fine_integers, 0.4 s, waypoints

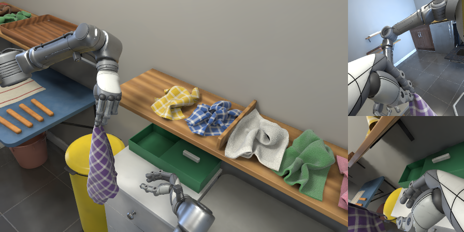R 612 -155 929, -36 88 -31, 93 32 -18, 26, tips 15 30 134, 26 71 135, 7 72 135, -11 43 71. L 553 -12 1131, -33 -10 -94, 36 91 -22, 0, tips 18 -45 135, 26 -56 136, 7 -52 136, -11 -46 60. Base. Camera 211 -571 1637, 62 51 -60, 67 -74 7
61190,-15481,92889,-12273,-15008,-6718,2578,1515,2963,13377,2553,7126,13509,706,7196,13527,-1068,4334,7143,55298,-1171,113101,-5723,-27614,2385,0,1762,-4548,13495,2552,-5594,13603,707,-5154,13561,-1087,-4634,6009,0,0,0

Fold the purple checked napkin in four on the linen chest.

60295,-15455,92799,-13221,-14254,-8825,2545,1461,2969,13373,2551,7129,13507,710,7130,13524,-1069,4336,7127,56059,681,113114,-5157,-29048,2841,20,2055,-6912,12513,2244,-4407,13130,533,-4087,12984,-1085,-4621,6039,-18,3,1
